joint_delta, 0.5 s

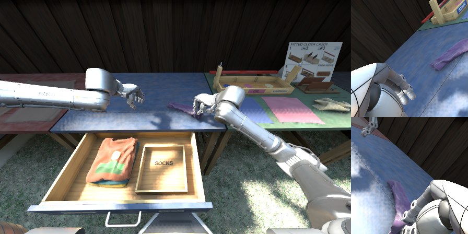R joints 36 41 -35 126 37 -75 36, 619 -117 859, 15 16 -98, 85 49 21, 0, tips 17 39 135, 25 53 135, 9 55 137, -11 51 131. L joints 87 76 -96 129 44 -45 74, 622 201 908, 10 -4 -99, -93 36 -10, 35, tips 14 -25 135, 25 -76 136, 6 -76 135, -12 -77 132. Torso joints 601. Base. Head 0 45. Camera 136 1 1302, 70 0 -71, 0 -100 0

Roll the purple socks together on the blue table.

R509510533522507520497500t504534485i495482491m496487494r500500500 L500500500500500500500501t500500500 B500500500 E499500
